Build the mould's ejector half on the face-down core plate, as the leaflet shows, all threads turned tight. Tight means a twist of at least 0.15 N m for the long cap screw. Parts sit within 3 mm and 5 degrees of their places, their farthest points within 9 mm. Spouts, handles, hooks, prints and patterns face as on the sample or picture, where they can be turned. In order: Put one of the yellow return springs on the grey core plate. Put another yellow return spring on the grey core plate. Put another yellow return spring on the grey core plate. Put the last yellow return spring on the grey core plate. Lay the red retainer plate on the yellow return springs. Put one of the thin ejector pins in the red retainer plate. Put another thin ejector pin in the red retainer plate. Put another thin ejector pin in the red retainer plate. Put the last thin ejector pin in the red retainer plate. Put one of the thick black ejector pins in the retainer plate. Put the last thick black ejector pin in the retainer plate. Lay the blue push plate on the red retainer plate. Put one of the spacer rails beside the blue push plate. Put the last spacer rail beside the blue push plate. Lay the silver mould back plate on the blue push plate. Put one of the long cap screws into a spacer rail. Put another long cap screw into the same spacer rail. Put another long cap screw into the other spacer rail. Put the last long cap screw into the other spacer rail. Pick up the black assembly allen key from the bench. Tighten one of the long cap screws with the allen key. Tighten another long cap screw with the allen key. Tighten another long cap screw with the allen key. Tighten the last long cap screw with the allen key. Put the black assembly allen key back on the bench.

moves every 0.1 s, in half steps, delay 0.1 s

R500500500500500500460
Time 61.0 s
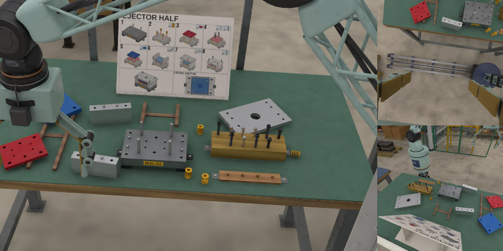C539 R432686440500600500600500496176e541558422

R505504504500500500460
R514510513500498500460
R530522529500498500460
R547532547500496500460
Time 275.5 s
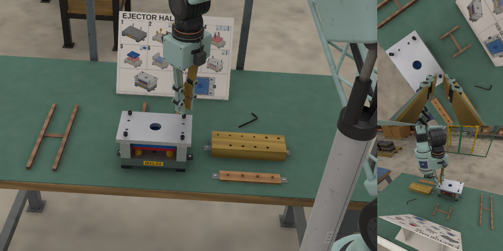C539 R510722554500600500570500572022e559552488

R508500507500500500540
R522502515500502500540
R544504528498504501540
R563506538498504501540
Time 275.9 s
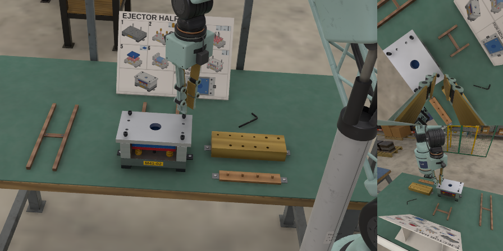C539 R515722556500600500571500571039e561552490

R580508549500504500540
R588508554502506499540
R592510556502506499540
R592510556502506499527
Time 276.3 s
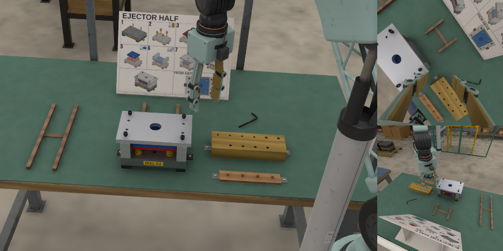C539 R532724567499600499573501568096e571553496

R592510556502506499500
R592510556501506497500
R593514555501506497500
R591520554
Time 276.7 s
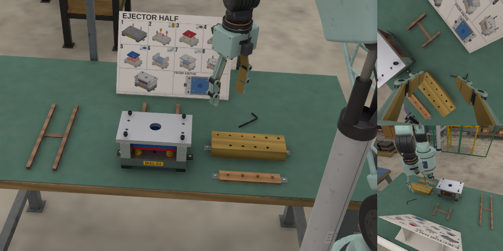C539 R551726579499600499576502565109e581555504

R584538551503506498500
R574556545503506498500
R556572535502506496500
R536576523502504496500
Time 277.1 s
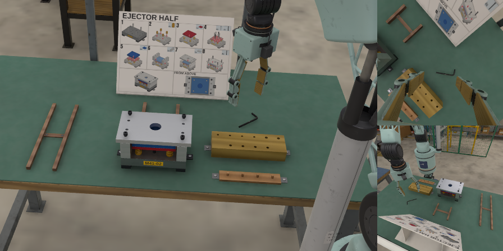C539 R565734587499600499578502563109e587560512

R518572511502504496500
R509560504503504498500
R503538501
R500524500
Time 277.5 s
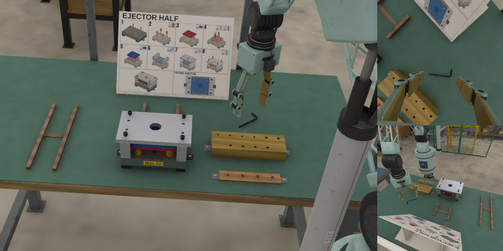C539 R569749589499600499580501560109e588569522

R498510501
hold
hold
hold
hold
